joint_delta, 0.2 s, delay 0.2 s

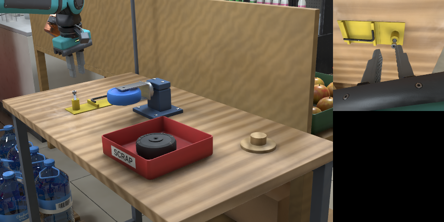R joints -53 -10 108 4 72 -74, 369 433 134, 5 17 -98, -80 -58 -14, 24. Camera 330 -959 481, 21 92 -34, 97 -23 -4

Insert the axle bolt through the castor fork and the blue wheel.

R461546482469560313500
